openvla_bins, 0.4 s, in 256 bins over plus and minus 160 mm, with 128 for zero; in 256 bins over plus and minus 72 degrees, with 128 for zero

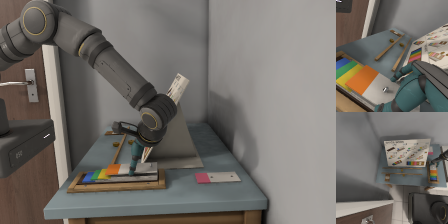R -95 147 677, -32 93 20, -4 -22 97, 34, tips 12 7 105, 13 69 106, 5 38 52. Base. Camera 1101, -3 -98 -20

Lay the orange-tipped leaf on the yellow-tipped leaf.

128 129 128 128 128 128 110 128 109 130 127 146 131 128 128 128 128 128 128
